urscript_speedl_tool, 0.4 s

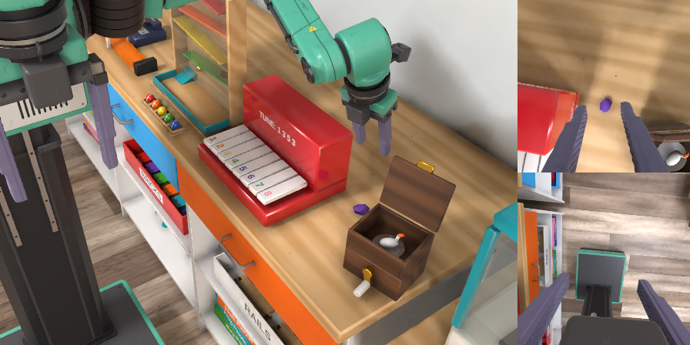R -187 357 427, 0 100 0, -83 0 -55, 80. L 205 599 797, 22 94 25, 75 0 -67, 39. Camera 766, 1 64 77, 100 -1 0

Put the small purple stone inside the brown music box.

speedl(in_tool([0.000, -0.001, 0.000, 0.00, 0.00, 0.00]), a=5) # right
rq_move(0) # right
speedl(in_tool([-0.059, -0.003, 0.170, 0.00, 0.00, 0.00]), a=5) # left
rq_move(131) # left
